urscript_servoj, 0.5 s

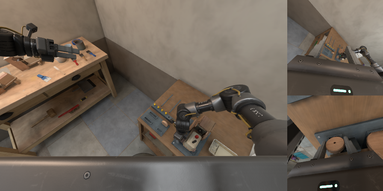R joints 62 26 -123 99 -61 -25 -61, 304 -265 821, -17 -18 -97, 72 -69 0, 55. L joints 92 73 -80 108 -42 24 -54, 557 316 1334, 44 -75 -50, -43 -66 61, 70. Torso joints 936. Base. Head 0 55. Camera 122 0 1621, 57 0 -82, 0 -100 0
servoj([1.0767, 0.4512, -2.1530, 1.7213, -1.0706, -0.4434, -1.0680]) # right
rq_move(128) # right
servoj([1.6039, 1.2820, -1.3966, 1.8927, -0.7310, 0.4177, -0.9458]) # left
rq_move(93) # left
set_torso([0.936])
set_base([0.000, 0.000, 0.0000])
set_head([-0.0018, 0.9592])

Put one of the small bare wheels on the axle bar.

servoj([1.0665, 0.4494, -2.1537, 1.7040, -1.0592, -0.4444, -1.0828]) # right
rq_move(153) # right
servoj([1.6042, 1.2800, -1.3968, 1.8911, -0.7317, 0.4173, -0.9456]) # left
set_base([0.000, 0.000, 0.0003])
